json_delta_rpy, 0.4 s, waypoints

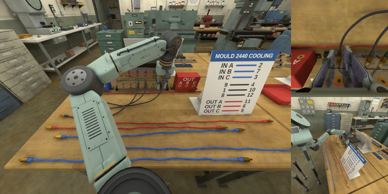R 688 -236 71, 17 -3 -99, 21 98 1, 26. Base. Head -14 41. Camera 238 -21 405, 73 -19 -66, -25 -97 0

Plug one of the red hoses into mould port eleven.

{"arm": {"position": {"x": -25.3, "y": 37.7, "z": 39.0}, "rotation": {"roll": -1.2, "pitch": 0.3, "yaw": 7.9}}, "base": {"forward": -0.3, "left": 0.2, "turn_left": 0.0}, "head": {"pan": 0.0, "tilt": -0.1}}
